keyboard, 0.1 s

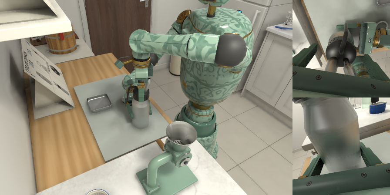R -7 620 641, 30 18 -94, -95 0 -31, 78. L -9 487 645, 0 100 -1, -4 1 100, 110. Base. Camera 694, 2 63 78, 100 -3 0

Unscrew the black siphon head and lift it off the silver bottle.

R> x10 L> x40
